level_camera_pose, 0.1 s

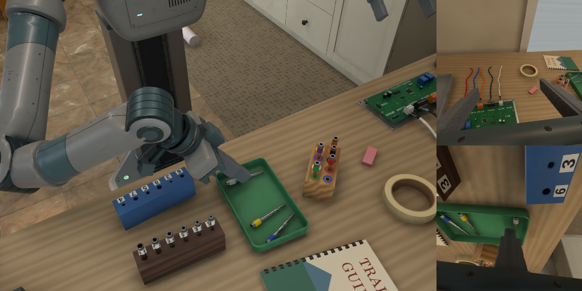R 21 613 505, 56 81 18, -30 -1 95, 0. L 376 415 771, 23 54 -81, -90 -19 -39, 128. Camera 650, -3 72 69, 100 4 0
R505653376556581518470499595000 L594604443523554419410481461128

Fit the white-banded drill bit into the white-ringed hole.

hold
